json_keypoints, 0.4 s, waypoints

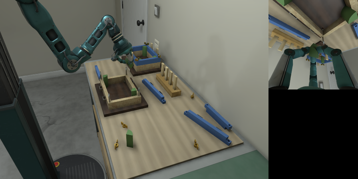R 490 101 215, 34 29 -90, -28 94 20, 18, tips 0 -17 151, 16 9 151, -14 8 150. Base. Camera 216 -878 709, 25 79 -56, 95 -31 -2
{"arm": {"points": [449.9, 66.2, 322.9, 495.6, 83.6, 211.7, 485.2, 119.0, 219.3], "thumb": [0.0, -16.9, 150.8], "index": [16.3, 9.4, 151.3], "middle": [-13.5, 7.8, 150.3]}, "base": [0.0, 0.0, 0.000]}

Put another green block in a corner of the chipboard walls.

{"arm": {"points": [449.5, 103.3, 331.6, 476.9, 108.9, 214.4, 463.7, 127.1, 214.3], "thumb": [2.0, 1.1, 141.7], "index": [-10.7, -14.6, 126.3], "middle": [-1.4, 8.7, 146.4]}}
